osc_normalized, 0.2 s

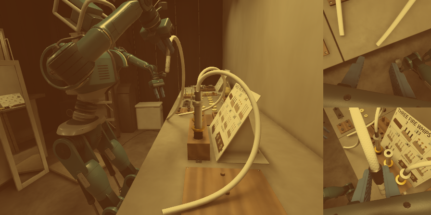R 447 -115 440, 29 67 -68, 93 -36 5, 22. L 292 423 163, 29 -19 -94, -54 -84 1, 48. Base. Camera 562 -882 388, -20 95 -23, 98 19 -7

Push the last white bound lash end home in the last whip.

[0.066, 0.215, -0.113, 0.150, -0.059, -0.172, 1.00, 0.000, 0.000, 0.000, 0.000, 0.000, 0.000, 0.13, 0.000, 0.000, 0.000]
